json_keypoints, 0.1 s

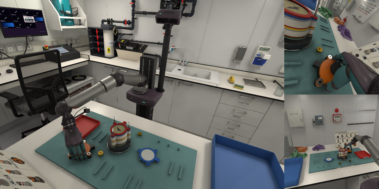R 755 0 37, -5 6 -100, 51 86 3, 90, tips 14 -5 124, 21 101 126, 4 99 126, -12 96 122, -28 96 107. Base. Camera 1087 473 661, -81 -35 -47, -43 90 6
{"arm": {"points": [760.7, -7.7, 156.1, 726.3, -47.4, 34.9, 782.8, 47.3, 38.1], "thumb": [14.5, -5.2, 124.4], "index": [20.8, 101.3, 125.7], "middle": [4.0, 99.0, 125.6], "ring": [-12.3, 96.2, 121.5], "little": [-27.9, 95.6, 106.7]}, "base": [0.0, 0.0, 0.000]}

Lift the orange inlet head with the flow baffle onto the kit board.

{"arm": {"points": [760.8, -7.9, 156.6, 724.9, -50.1, 35.4, 784.2, 49.5, 38.6], "thumb": [15.5, -11.2, 123.5], "index": [20.8, 104.3, 124.7], "middle": [4.0, 107.0, 125.6], "ring": [-12.3, 104.2, 121.5], "little": [-27.9, 104.6, 101.7]}}
